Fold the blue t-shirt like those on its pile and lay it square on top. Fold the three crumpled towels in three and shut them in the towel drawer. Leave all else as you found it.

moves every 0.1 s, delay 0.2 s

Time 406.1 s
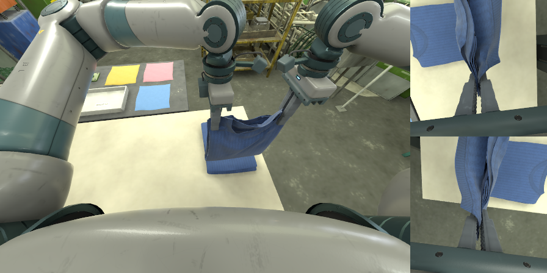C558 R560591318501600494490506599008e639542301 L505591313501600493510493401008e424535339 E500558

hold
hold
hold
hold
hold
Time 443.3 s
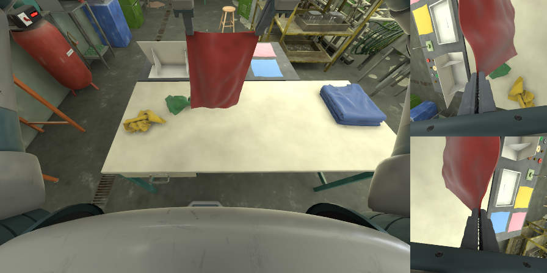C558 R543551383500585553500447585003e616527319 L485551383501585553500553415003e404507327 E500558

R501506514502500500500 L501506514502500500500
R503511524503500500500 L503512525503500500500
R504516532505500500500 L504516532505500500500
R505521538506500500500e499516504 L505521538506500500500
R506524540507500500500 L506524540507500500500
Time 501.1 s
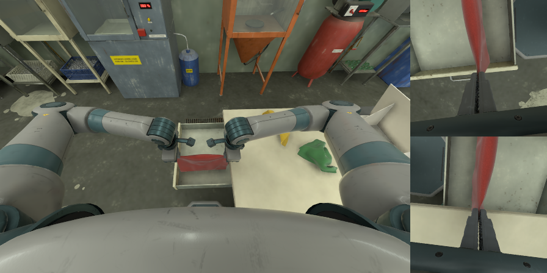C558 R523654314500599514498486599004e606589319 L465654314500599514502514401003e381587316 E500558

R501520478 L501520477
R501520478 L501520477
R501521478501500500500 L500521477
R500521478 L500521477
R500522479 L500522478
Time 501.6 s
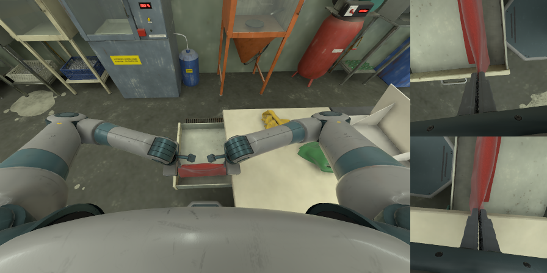C558 R523663305500599517498483599004e605598315 L465663304500599517502517401003e383595313 E500558

R500522480499500500500e500515490 L501522479
R501522483497500500500e502511491 L501522482498500500500
R501520485496500500500e503507493 L501520485496500500500
R501517488495500500500 L500517488495500500500
R500513490496500500500 L500513491495500500500
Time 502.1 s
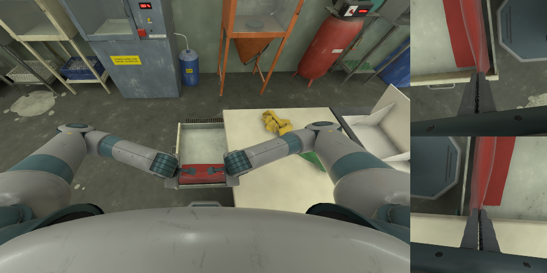C558 R523673297500599516498484599004e604605310 L465672296500599516502516401003e384604308 E500558

R500508494497500500500 L500508494
hold
hold
hold
hold
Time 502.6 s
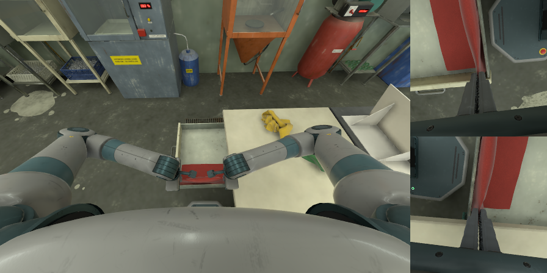C558 R524678294500599511498489599004e605607308 L465678292500599511502511401003e384606306 E500558

hold
hold
hold
hold
hold
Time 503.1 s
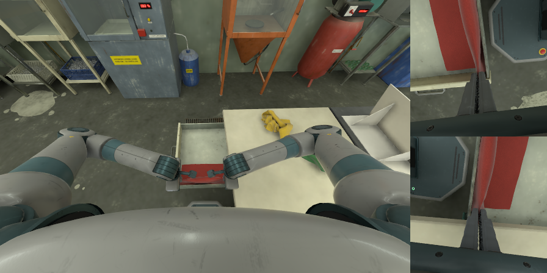C558 R523678294500599511498489599004e605607308 L465678292500599511502511401003e383606306 E500558

hold
R500502501498500500500 L500502502498500500500
R500504504495500500500 L500504505495500500500
R500506508491500500500 L500506509491500500500
R500508511488500500500 L500508511488500500500
R500509514487500500500 L499509514487499499500
R500510517487500500500 L499509516487499499500
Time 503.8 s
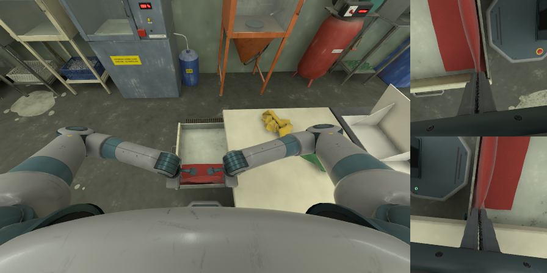C558 R523679295500600506498494600004e606606309 L465679294500600506502506400003e383605307 E500558

R500509518488500500500 L499509518488499499500
R499508519488500500500 L500509519488500499500
R499509518489500500500 L500509519489500499500
R499509519489500500500 L500509519489500499500
R500511518490500500500 L500510518490500500500
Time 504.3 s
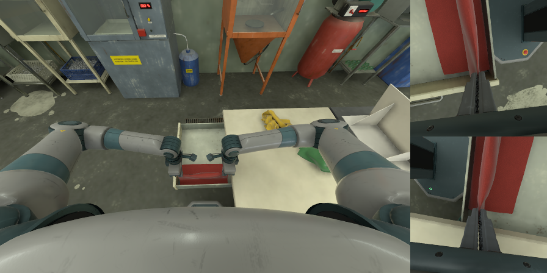C558 R523684302501599487498513599004e606602311 L465684301500599487502487401003e382600310 E500558

R500512518490500500500 L500511518490500500500
R499513517490500500500 L500513517490500500500
R499514517490500500500 L500514516490500499500
R500515516491500500500 L499515516491500499500
R500515515491500500500 L499515515491500500500
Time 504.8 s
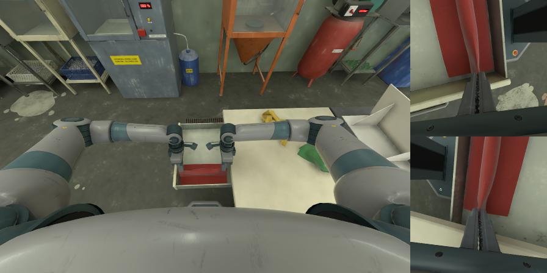C558 R523689310501596472498528596004e603601314 L465689309500596472502472404003e385599312 E500558

R500516514492500499500 L500516515492500500500
R500516514492500499500 L500516514492500500500e518505507
R499517514493500500500 L500517514493500500500
R500517514493500500500 L499517513493500500500
R500517512494500500500 L500516512494500500500
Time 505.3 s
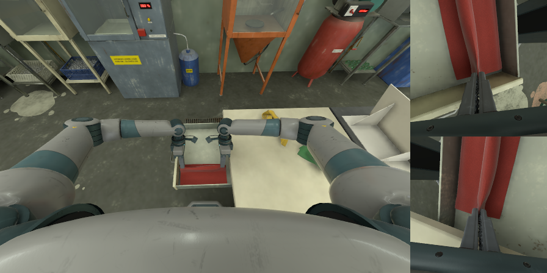C558 R523696317501591459498541591004e596604315 L465696316501591459502459409003e391601314 E500558

R500515510495500500500 L500515511495500500500
R500512508497500500500 L500512508497500500500
R500509506498500500500 L500509505498500500500
R500505503 L500505503
L500502501
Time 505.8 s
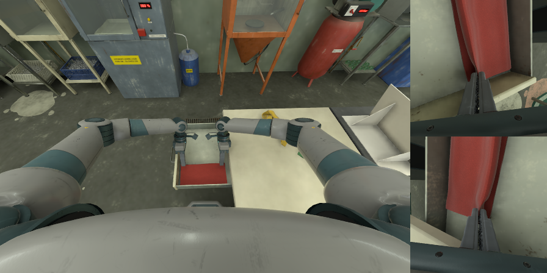C558 R523703322501587451498549587004e589607316 L465703321501587451502451413003e398605316 E500558

hold
hold
R500502501 L500502501
R500505502500500499514 L500504502500500500515
R500504503502500500500 L500504503501500500500
R500501503504500500514 L500501503504500500514
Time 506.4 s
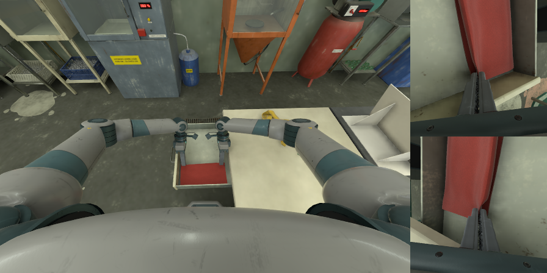C558 R523704323501587451498549587004e587608316 L464704322501587451502451413003e400606316 E500558

R500497505507500500500 L499497505507500500500
R500493507510500500504e510490504 L499493507510500500504
R500486509513500500500 L499486509513500501500
R500477510516500501500 L500478509516500501500
R500464507519500501500 L500465507519500501500
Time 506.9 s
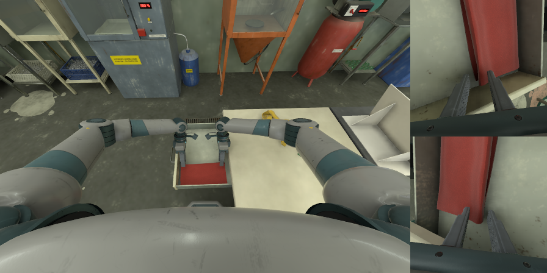C558 R523705325501590456498544590036e588607316 L464705324501590456502456410036e398605315 E500558

R500452505521500501504 L501452505521500500504e472471502
R500442500522500501500 L501442501522500500500e472468502
R500437498521500501500 L500437498521500500500e475468502
R500437496517500501500 L500437496517500500500
R500442496512500500500 L500441496512500500500
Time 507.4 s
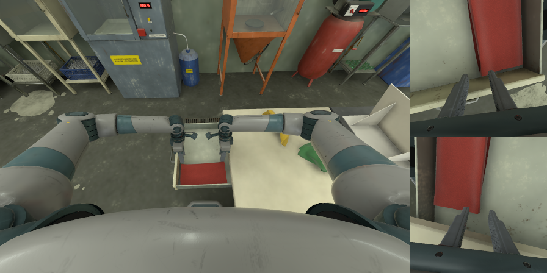C558 R523689329501599483498517598040e600597317 L464689327500598483502483402040e387595316 E500558

R500459498 L500459497
L499479499503500501500
R500493499500500500500
hold
hold
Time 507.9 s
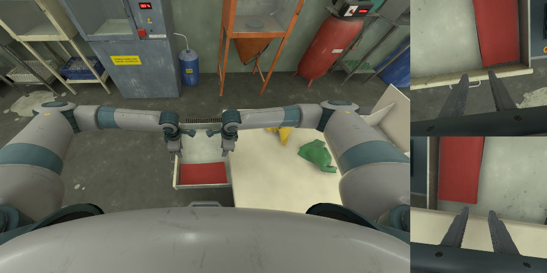C558 R523669328500600500498500600040e606588319 L464669327501600500502500400040e381585317 E500558

L501499498
hold
hold
B501500496
B503501488
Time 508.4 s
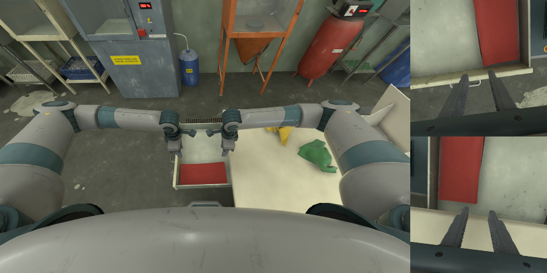C558 R523668328500600500498500600040e606588319 L464669327500600501502501400040e381585317 E500558

B506502478
B509502469
B511502460
B513502452
B515503445
